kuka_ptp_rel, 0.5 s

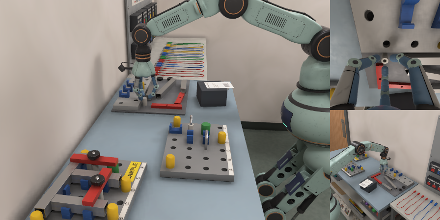R joints -4 54 53 -1 65 125, 649 49 902, 0 -1 -100, -50 -87 1, 27, tips 0 -21 147, 19 10 147, -19 11 147. Torso joints 277. Base. Camera 425 1221 1370, 11 -91 -41, -99 -12 0

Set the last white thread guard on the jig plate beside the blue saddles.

PTP_REL {A1 0.01, A2 0.56, A3 0.26, A4 -0.01, A5 -0.82, A6 0.01}
GRIP(27.3)
